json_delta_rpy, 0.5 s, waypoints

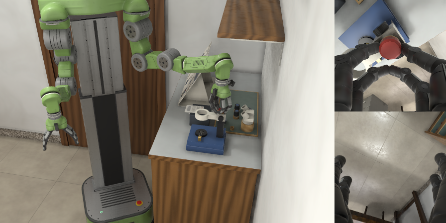R 373 -267 124, 0 0 -100, 0 100 0, 126, tips 18 -74 147, 18 74 147, -18 74 147, -18 -74 147. L 486 490 220, 0 0 -100, 93 37 0, 24, tips 18 20 146, 18 -21 146, -18 -6 141, -18 4 141. Base. Camera 1801 -172 1155, -80 24 -54, 30 95 -1

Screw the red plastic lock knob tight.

{"right": {"position": {"x": -0.2, "y": -0.1, "z": 0.1}, "index": {"index_x": 0.0, "index_y": -0.1, "index_z": 0.0}, "middle": {"middle_x": 0.0, "middle_y": -0.1, "middle_z": 0.0}}, "left": {"position": {"x": -4.8, "y": -1.1, "z": 1.0}, "rotation": {"roll": 0.2, "pitch": 0.1, "yaw": -14.3}, "grip": 0.08, "thumb": {"thumb_x": -0.1, "thumb_y": -28.3, "thumb_z": -13.0}, "index": {"index_x": -1.0, "index_y": 38.9, "index_z": -20.9}, "middle": {"middle_x": 0.0, "middle_y": 21.4, "middle_z": -12.5}, "ring": {"ring_x": 0.0, "ring_y": -20.1, "ring_z": -11.7}}}
